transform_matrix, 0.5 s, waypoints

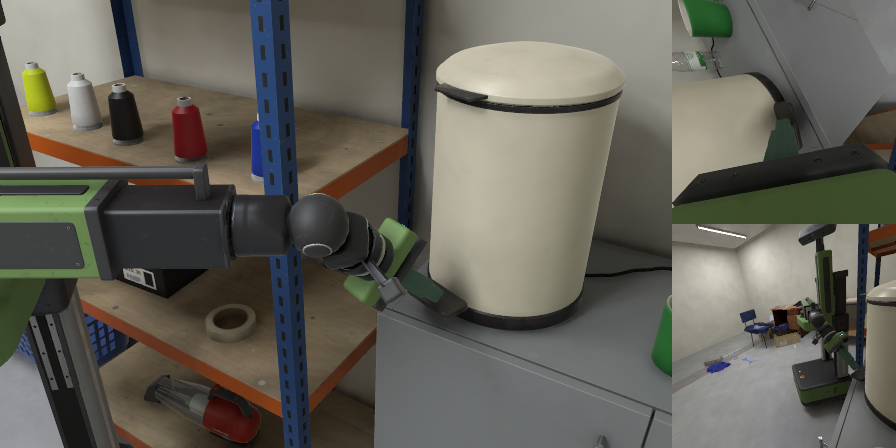R 107 795 867, -29 68 -67, 26 -61 -74, 0. Camera 788 528 1369, -87 16 -47, 19 98 -2
matrix: 0.920 0.261 -0.294 0.107 0.393 -0.614 0.684 0.795 -0.001 -0.745 -0.667 0.867; gripper: 0.000

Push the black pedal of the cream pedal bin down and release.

matrix: 0.919 0.293 -0.263 0.100 0.394 -0.680 0.619 0.808 0.002 -0.673 -0.740 0.850
